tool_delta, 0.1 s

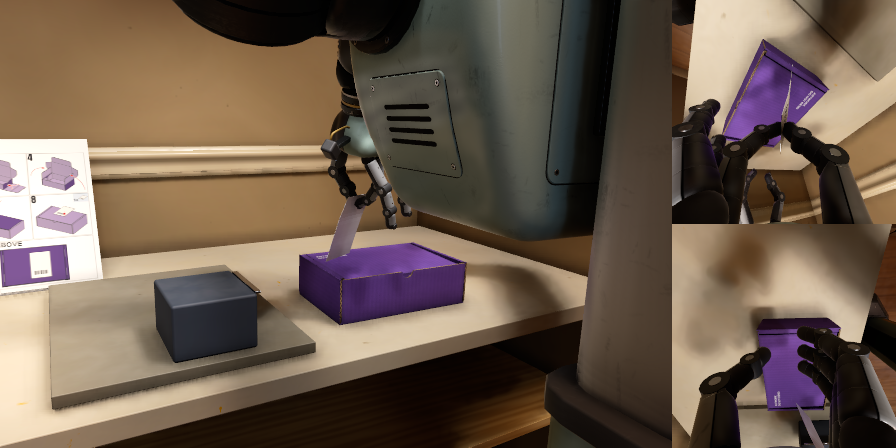R 189 150 979, 0 100 0, 50 0 -86, 30, tips 0 -24 145, 23 24 147, 0 23 147, -23 23 147. L 35 126 818, -1 93 37, -82 -22 53, 0, tips 0 6 144, 23 -78 145, 0 -6 146, -23 -78 145. Base. Camera 321, 0 20 98, 100 -2 0

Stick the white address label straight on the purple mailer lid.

R501500500500500500501t500499500i500500500m500501500r500500500 L463492522483485532500t500489495i500500500m500516492r500500500 B500500500
